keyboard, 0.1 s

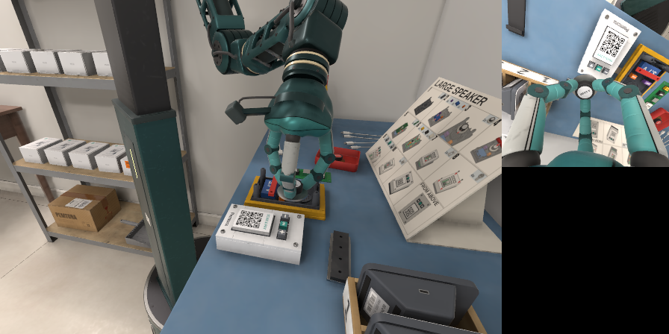R 68 218 348, 0 100 0, 34 0 94, 27, tips 0 -22 152, 18 11 152, -19 11 152. Base. Camera 1239, 0 48 88, 100 0 0

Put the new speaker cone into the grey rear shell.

> d7 f9 w21 e3 x15 thumb 0 1 -1 index -1 0 0 middle 1 -1 -1
